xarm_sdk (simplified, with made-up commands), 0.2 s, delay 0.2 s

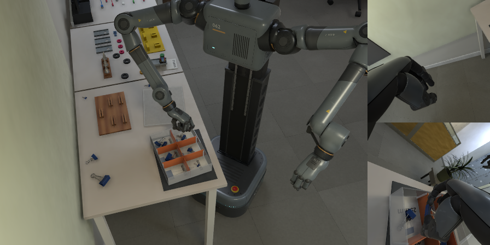R 345 -113 73, 24 10 -96, -20 98 5, 10, tips 17 27 107, 25 64 109, 6 44 66, -13 42 58. L 463 470 261, -1 -1 -100, -96 28 1, 15, tips 17 -31 123, 25 -63 125, 6 -63 125, -13 -41 67. Base. Camera 1275 521 1383, -56 -37 -74, -53 85 -3
right.set_servo_cartesian([344.7, -113.2, 73.0, 176.8, 14.9, -169.2])
right.set_gripper_position(87)
right.move_thumb(17.1, 27.5, 107.3)
right.move_index(25.5, 63.7, 108.8)
right.move_middle(5.6, 44.0, 65.7)
right.move_ring(-13.4, 41.7, 58.2)
left.set_servo_cartesian([462.6, 470.2, 260.7, 179.7, -0.8, -106.3])
left.set_gripper_position(134)
left.move_thumb(17.0, -31.1, 123.3)
left.move_index(24.9, -62.8, 124.9)
left.move_middle(5.6, -62.7, 124.9)
left.move_ring(-13.1, -40.6, 66.5)
base.move(0.0, 0.0, 0.0)

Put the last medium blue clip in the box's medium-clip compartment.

right.set_servo_cartesian([345.7, -112.5, 35.5, 176.5, 14.6, -170.1])
right.set_gripper_position(61)
right.move_thumb(17.5, 29.4, 106.0)
right.move_index(25.5, 60.0, 107.2)
right.move_ring(-13.2, 41.0, 58.9)
left.set_servo_cartesian([462.4, 470.1, 260.8, 179.7, -0.7, -106.3])
left.set_gripper_position(135)
left.move_thumb(17.2, -31.1, 123.3)
left.move_index(25.3, -63.2, 124.7)
left.move_middle(5.6, -62.6, 124.9)
left.move_ring(-13.3, -40.6, 66.6)
